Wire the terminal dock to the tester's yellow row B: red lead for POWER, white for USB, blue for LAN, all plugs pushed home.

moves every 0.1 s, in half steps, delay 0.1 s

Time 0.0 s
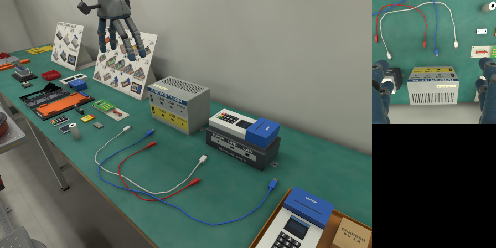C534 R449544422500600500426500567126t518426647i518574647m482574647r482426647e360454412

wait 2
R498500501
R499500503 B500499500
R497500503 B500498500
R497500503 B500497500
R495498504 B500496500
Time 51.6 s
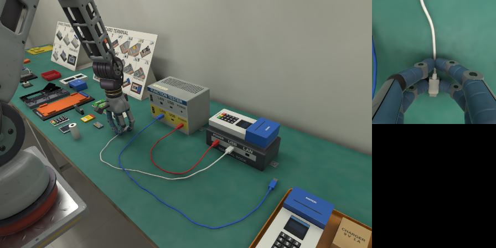C534 R428626439498600497416500554000t518495648i518508648m482514647r482484647e419476406

R501508497500502500500t500529480i500458469m500461475r500539475
R501500497500504500500r500539476
R503484497500504500500
R506464498501506497500
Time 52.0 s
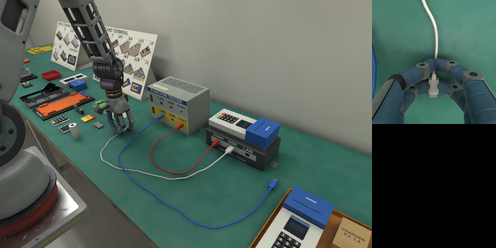C534 R428626439498600497416500555000t518498646i518507647m482512645r482486646e420476406

R510442498501506497500
R514428497500506500500
R536434493500506500500
R567456485502506499500
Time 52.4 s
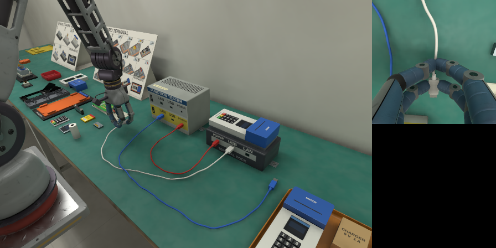C534 R430615438499600498419500558000t518498646i518507647m482512645r482486646e418469397

R591478481502506499500
R600490477499506498500
R601500479499506498500
R600504477499506498500
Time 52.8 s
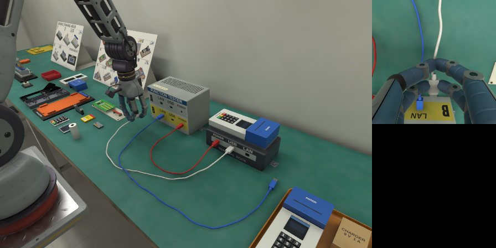C534 R447608435499600499421500562000t518498646i518507647m482512645r482486646e426466390

R589512481501506497500
R569528489501506497500
R544538498502506499500
R522538502500506500500
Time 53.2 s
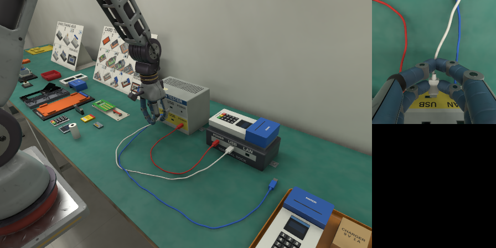C534 R466611431500600500424500565000t518498646i518507647m482512645r482486646e437469389

R508526503
hold
R501502502501500497500
hold
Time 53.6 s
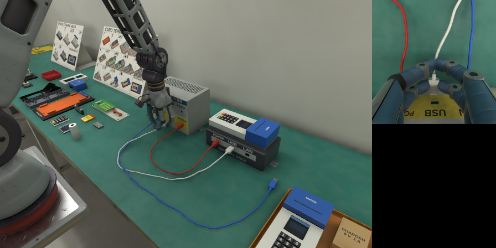C534 R469617431499600500426500567000t518498646i518507647m482512645r482486646e441473392

hold
hold
R504500505500494500500
R510500509500490500500
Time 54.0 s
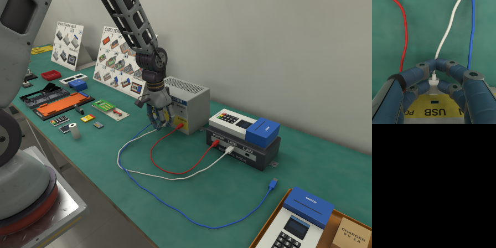C534 R469617432500600500426500567000t518498646i518507647m482512645r482486646e441473392

R510502509500492500500
R507500508
R507500508
R507498508
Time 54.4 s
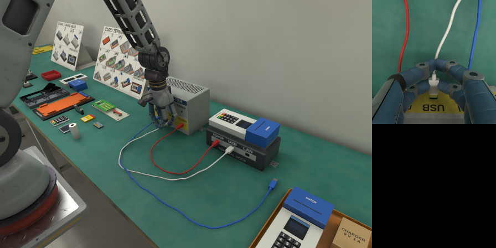C534 R471617434500600500423500563000t518498646i518507647m482512645r482486646e441474393

R511498511
R514498514
R515498516
R515498518
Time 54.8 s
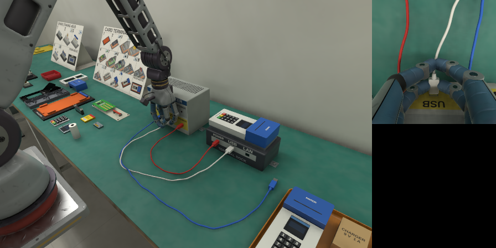C534 R472617435500600499423500563000t519498646i518507647m482512645r482486646e442475394

hold
hold
R504498505
R499498498
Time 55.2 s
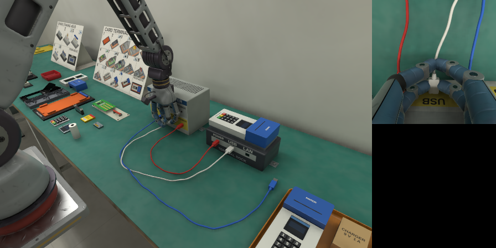C534 R473617436500600499423500563000t519498646i518507647m482512645r482486645e443476394

R499498498
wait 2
Rt500525483i500462473m500466479r500535479
Rt500508493i500480488m500481491r500520491
Rt500489499i500504497m500501499r500500499
Rt500482501i500514500m500508501r500493501
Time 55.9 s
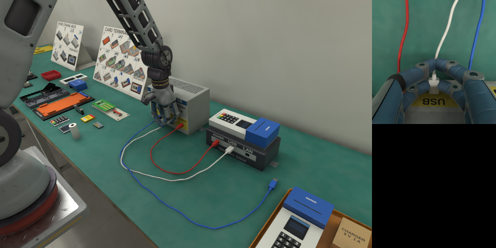C534 R472617436500600500423500563000t518498646i518507647m482513646r482486646e442475394

Rt500482501i500518501m500509501r500492501
Rt500490501i500512502m500508501
Rt500498500i500504500m500503500r500498500
hold
